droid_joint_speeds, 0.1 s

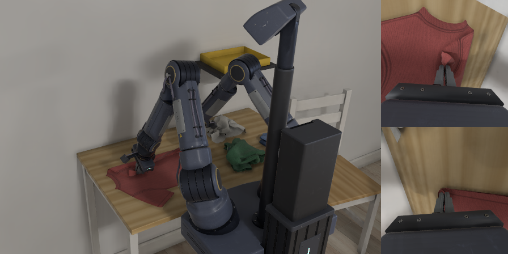R joints -39 55 -26 99 -42 12 -29, 563 -43 25, 49 1 -87, -87 -2 -49, 2. L joints -35 44 -48 121 -65 -13 -22, 492 220 28, 49 0 -87, 87 1 49, 4. Torso joints 437. Base. Camera -842 782 985, 76 -45 -47, -51 -86 2

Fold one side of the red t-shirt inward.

[0.00, 0.00, 0.00, 0.00, 0.00, 0.00, 0.00, 1.00, 0.00, -0.01, 0.01, 0.00, 0.01, 0.01, -0.01, 0.94, 0.000, 0.000, 0.000, 0.00]
